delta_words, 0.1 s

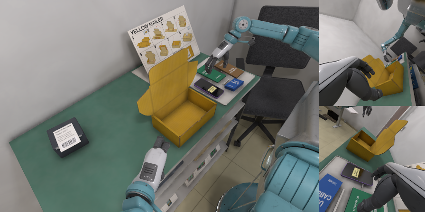R 258 585 794, -1 100 0, -90 -1 -43, 81, tips 15 -1 125, 21 96 126, 4 95 126. L -19 502 267, 17 77 62, -19 64 -74, 46, tips 15 -16 125, 22 -77 125, 4 -77 125. Base. Camera 1471, -4 73 68, 100 6 0

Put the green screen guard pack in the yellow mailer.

R left 2 down 5 away 9 ccw 3 open 6t500496500i500503500m500503500 L open 1t500501500i500500500m500499501
